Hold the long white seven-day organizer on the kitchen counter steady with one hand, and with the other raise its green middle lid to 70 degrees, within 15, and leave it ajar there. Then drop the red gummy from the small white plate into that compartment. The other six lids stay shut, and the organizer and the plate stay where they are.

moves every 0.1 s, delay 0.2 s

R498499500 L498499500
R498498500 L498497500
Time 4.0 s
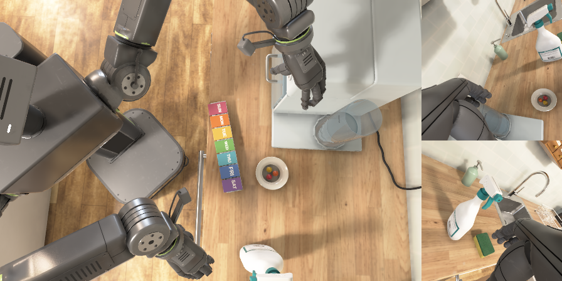C580 R493665220500600500567500425081t513490603i518589604m503590605r489590602l476588586e407606209 L543643301500600500433500575081t513510603i518411604m503410605r489410602l476412586e482622372

R498493500e501495500 L498493500e501494500
R498487500e501488500 L498487500e501488500
R498480500e501481500 L498481500e501481500
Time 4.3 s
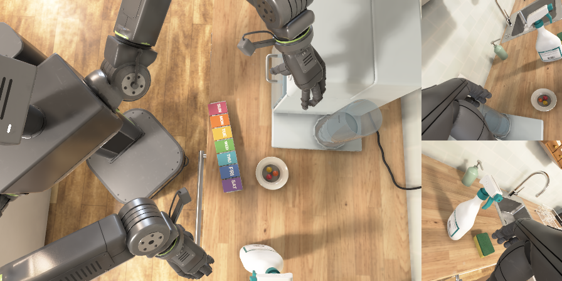C580 R493664220500600500567500426081t513490603i518589604m503590605r489590602l476588586e407606209 L543643301500600500433500575081t513510603i518411604m503410605r489410602l476412586e482622372

R498475500e501477501 L498475500e501477500
R499469500e500474501 L498469500e501473498
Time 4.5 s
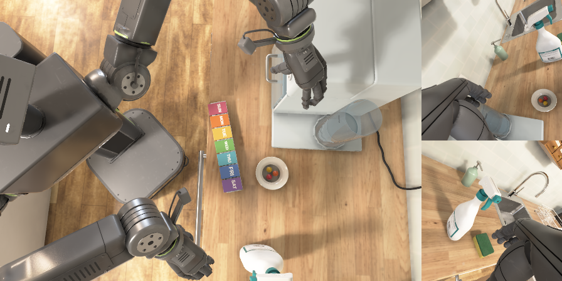C580 R493661220500600500567500425081t513490603i518589604m503590605r489590602l476588586e407603209 L543640301500600500433500575081t513510603i518411604m503410605r489410602l476412586e482619372

R499469500e500474501 L498468500e501472498
R498471500e501474501 L498470500e501473499
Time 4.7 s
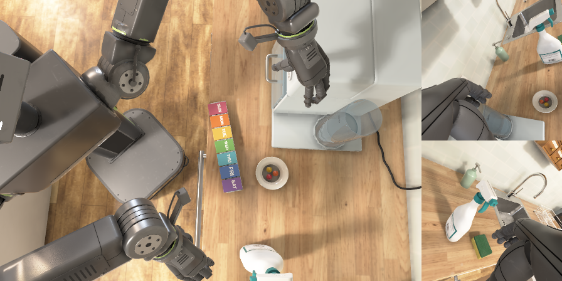C580 R493658220500600500567500425081t513490603i518589604m503590605r489590602l476588586e407598209 L543636301500600500433500575081t513510603i518411604m503410605r489410602l476412586e482614372

R498473500e501475500 L499473500e501474500
R498473500e501474500 L499473500e501475500
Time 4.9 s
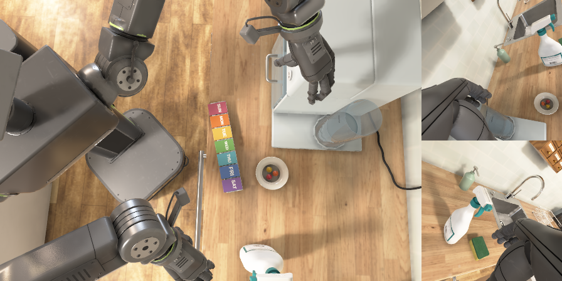C580 R493651220500600500567500426081t513490603i518589604m503590605r489590602l476588586e407594209 L543630301500600500433500575081t513510603i518411604m503410605r489410602l476412586e482609372

R498473500e501474500 L498473500e501474500
R498473500e501474500 L498472500e501474500
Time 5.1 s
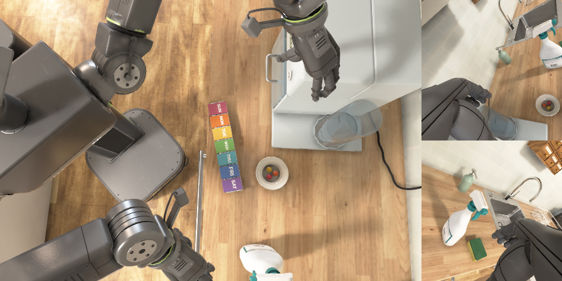C580 R493647220500600500567500426081t513490603i518589604m503590605r489590602l476588586e407589209 L543626301500600500433500575081t513510603i518411604m503410605r489410602l476412586e482605372

R498474500e501474500 L498474500e500474500
R498474500e501475500 L498474500e500474500
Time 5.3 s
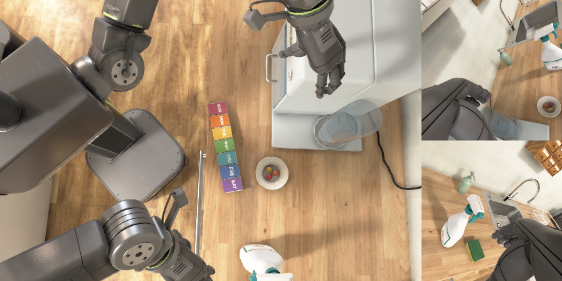C580 R493643220500600500567500425081t513490603i518589604m503590605r489590602l476588586e407584209 L543621301500600500433500575081t513510603i518411604m503410605r489410602l476412586e482600372

R498474500e501475501 L498474500e500475500
R499475500e501475501 L498475501e501476500
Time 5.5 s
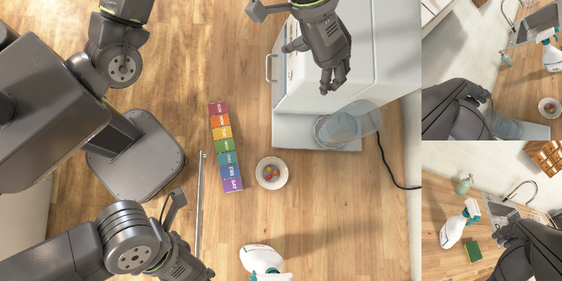C580 R493638220500600500567500425081t513490603i518589604m503590605r489590602l476588586e407580209 L543617301500600500433500575081t513510603i518411604m503410605r489410602l476412586e482596372

R499474500e501475501 L498474501e501475500
R498475500e501475500 L498474500e501475500
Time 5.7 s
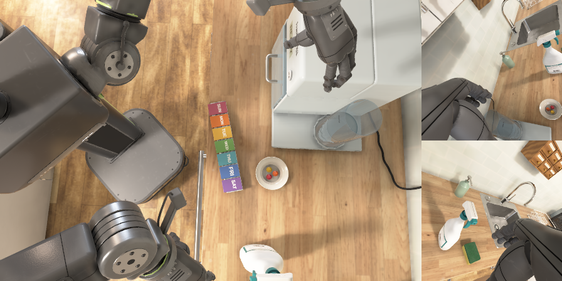C580 R493634220500600500567500425081t513490603i518589604m503590605r489590602l476588586e407575209 L543613301500600500433500575081t513510603i518411604m503410605r489410602l476412586e482591372

R498474500e501475500 L498474500e501475500
R498474500e501475500 L498474500e501475500
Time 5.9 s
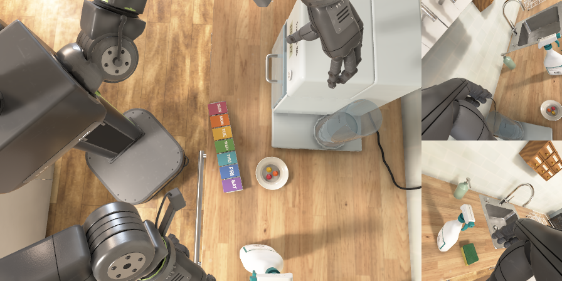C580 R493628220500600500567500426081t513490603i518589604m503590605r489590602l476588586e407571209 L543607301500600500433500575081t513510603i518411604m503410605r489410602l476412586e482587372

R498474500e501475500 L498474500e501475500
R498476501e502475500 L498475500e501475500
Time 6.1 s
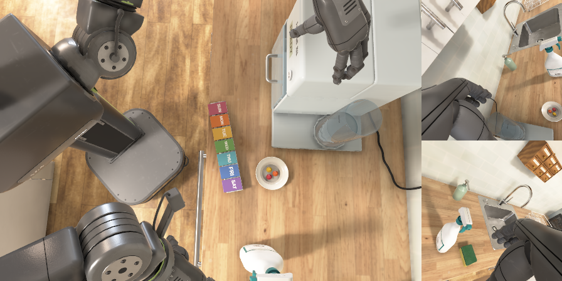C580 R493625220500600500567500426081t513490603i518589604m503590605r489590602l476588586e407567209 L543604301500600500433500575081t513510603i518411604m503410605r489410602l476412586e482583372

R498480501e502476500 L498479500e500476501
R498485500e502481500 L498485500e500482501
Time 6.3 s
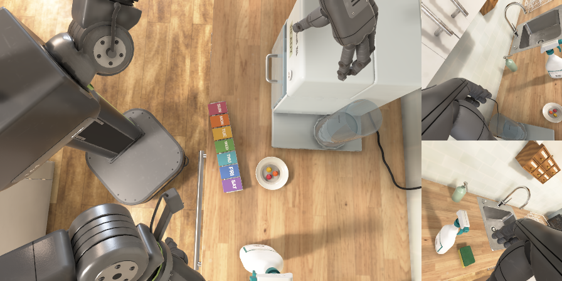C580 R493621220500600500567500425081t513490603i518589604m503590605r489590602l476588586e407562209 L543599301500600500433500575081t513510603i518411604m503410605r489410602l476412586e482578372

hold
L498496500
